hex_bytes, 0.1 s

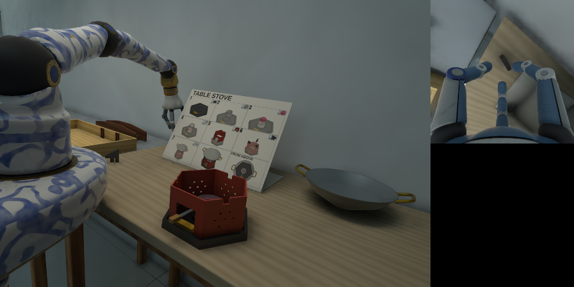R -156 221 1109, 15 97 19, 86 -3 -51, 42, tips 0 -29 146, 25 15 147, -25 14 146. Base. Camera 312, 2 24 97, 100 -10 0

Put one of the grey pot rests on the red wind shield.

8007FC823800800800B53800800800800800800800800800800800800
